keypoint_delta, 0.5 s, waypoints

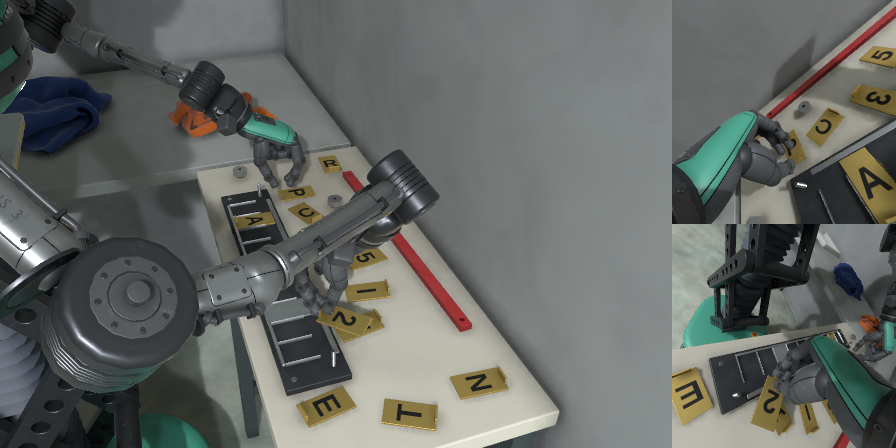R -19 543 599, 4 100 -2, -86 4 51, 0, tips 15 40 124, 24 53 126, 7 54 125, -10 43 56, -22 41 51. L -100 571 962, 6 100 3, -95 7 -30, 12, tips 15 -33 124, 24 -60 125, 6 -60 125, -10 -41 66, -22 -39 59. Camera 608, 0 57 82, 100 0 0

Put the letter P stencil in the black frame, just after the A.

R437517497507499523503500492t502516494i498492497m499492496r500500500l500500500 L500500500495501499504500501t500500500i500500500m500501500r500500499l500500500
